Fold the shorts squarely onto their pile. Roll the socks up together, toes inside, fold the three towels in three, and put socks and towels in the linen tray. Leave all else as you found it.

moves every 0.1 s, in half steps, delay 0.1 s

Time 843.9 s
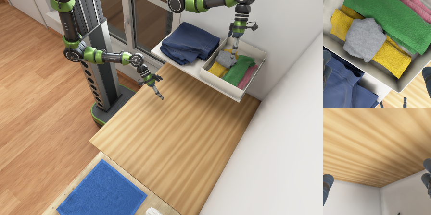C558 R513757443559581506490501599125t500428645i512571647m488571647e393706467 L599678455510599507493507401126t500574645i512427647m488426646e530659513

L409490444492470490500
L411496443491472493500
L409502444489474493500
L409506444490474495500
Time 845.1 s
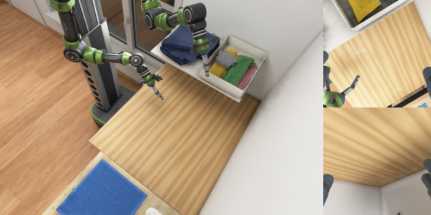C558 R513757443559581506490500599125t500428645i512571647m488571647e393706466 L555683425519598495533489406126t500575645i512426646m488425646e500679504

L443516465495500493500
L465510481
hold
L494500500
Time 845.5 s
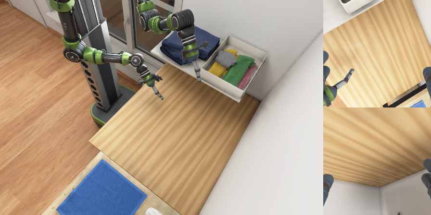C558 R513757443559581506490500599125t500428645i512571647m488571647e393706466 L548685420522597494532486406126t500575645i512426646m488425646e495681503

hold
hold
hold
hold
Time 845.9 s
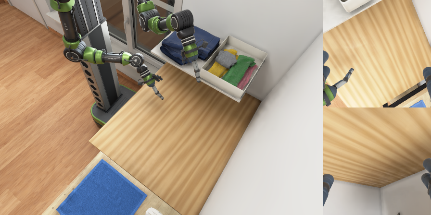C558 R513757443559581506490500599125t500428645i512571647m488571647e393706466 L548685420522597493532486406126t500575645i512426646m488425646e495681503

L499498504
hold
hold
hold
